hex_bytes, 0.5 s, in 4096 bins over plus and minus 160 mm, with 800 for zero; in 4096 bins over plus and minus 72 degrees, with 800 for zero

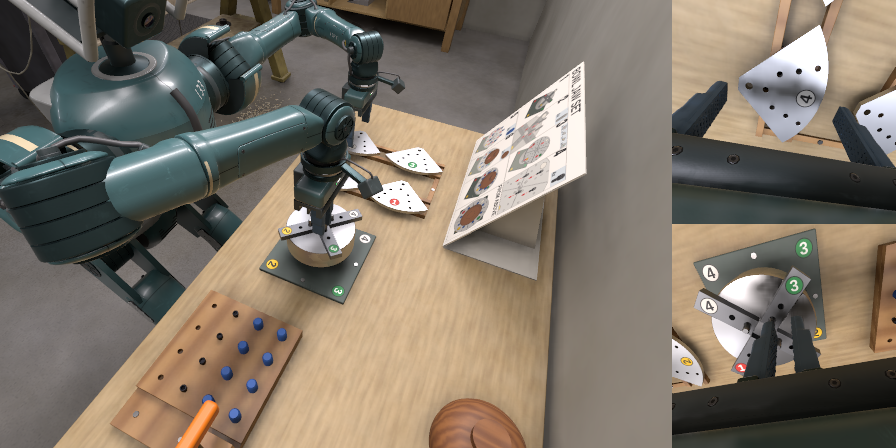R -1 487 437, 0 100 -1, -41 -1 -91, 16. L 83 559 831, 0 100 0, -40 1 -92, 110. Base. Camera 617, 4 75 67, 100 -5 0

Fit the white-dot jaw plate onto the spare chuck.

7ED81593C8027F8800D9A800800800800800800000800800800
